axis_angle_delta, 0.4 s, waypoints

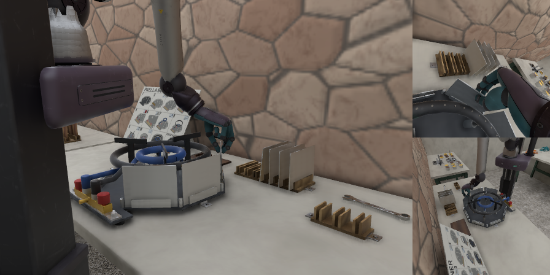R 478 -215 941, 2 -9 -100, 18 -98 10, 0, tips 15 41 124, 24 54 125, 6 53 125, -10 43 56, -22 42 51. Base. Camera -470 -367 1189, 96 20 -22, 20 -98 -2

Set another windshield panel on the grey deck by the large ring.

position: 0.0 0.0 -0.2; rotation: 0.15 -0.71 -0.69 0.1; gripper: 0.3; thumb: 0.0 -0.4 0.0; index: 0.0 0.3 0.0; middle: 0.0 0.3 0.0; ring: 0.0 -0.1 0.0; little: 0.1 -0.1 0.0
base: 0.0 0.0 0.0
